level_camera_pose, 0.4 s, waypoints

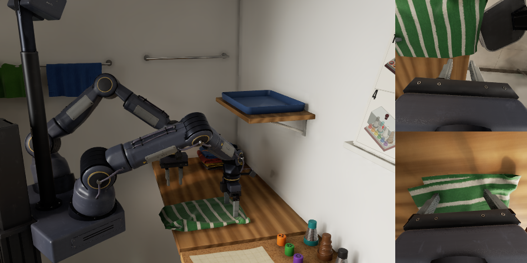R 131 715 1374, 0 100 0, 22 0 -97, 108. L -103 613 1404, 0 100 0, -97 0 -22, 40. Base. Camera 729, 0 27 96, 100 1 0
R533679594500600500522500403108 L474653601500600500403500478040 B500500500

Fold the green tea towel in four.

R546679597500600500522500403108
